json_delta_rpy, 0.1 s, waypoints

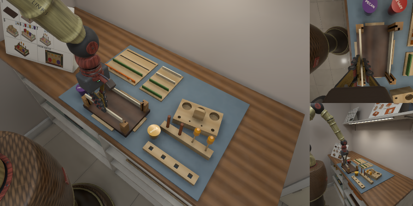R 413 143 109, 0 0 -100, 91 41 0, 5. Base. Camera 358 -326 695, 32 52 -79, 87 -49 3

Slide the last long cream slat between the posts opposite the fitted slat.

{"arm": {"position": {"x": -0.9, "y": -0.4, "z": -9.2}, "rotation": {"roll": -0.1, "pitch": -0.4, "yaw": -0.4}, "grip": 0.00}, "base": {"forward": 0.6, "left": -0.1, "turn_left": 0.0}}
